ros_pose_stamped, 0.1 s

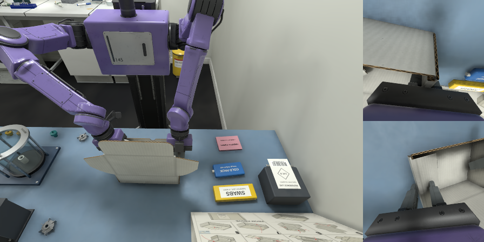R 523 2 72, 6 27 -96, 3 96 27, 32. L 531 215 27, 44 -1 -90, 3 100 0, 13. Base. Camera 883 211 655, -68 2 -73, 1 100 2
right_pose: {position: {x: 0.5227, y: 0.0019, z: 0.0715}, orientation: {x: 0.022, y: 0.990, z: 0.137, w: 0.030}}
right_gripper: {position: 0.0319}
left_pose: {position: {x: 0.5310, y: 0.2147, z: 0.0267}, orientation: {x: 0.014, y: 0.974, z: -0.004, w: 0.228}}
left_gripper: {position: 0.0130}
base: {forward: 0.0000, left: 0.0000, turn_left: 0.000}

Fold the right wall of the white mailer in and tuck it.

right_pose: {position: {x: 0.5271, y: 0.0039, z: 0.0443}, orientation: {x: 0.029, y: 0.987, z: 0.051, w: 0.149}}
right_gripper: {position: 0.0311}
left_pose: {position: {x: 0.5320, y: 0.2136, z: 0.0277}, orientation: {x: 0.016, y: 0.972, z: -0.006, w: 0.232}}
left_gripper: {position: 0.0041}
